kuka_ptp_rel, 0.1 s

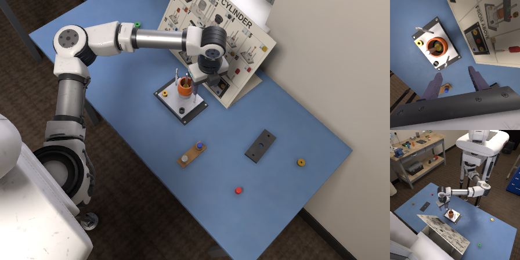R joints -54 99 81 102 80 96 59, 738 14 148, 1 0 -100, 95 -32 1, 62. Torso joints 632. Base. Camera 304 -289 1021, 32 23 -92, 72 -69 8

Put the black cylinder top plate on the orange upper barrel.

PTP_REL {A1 3.33, A2 -0.30, A3 0.83, A4 -1.28, A5 0.58, A6 -0.21, A7 3.98}
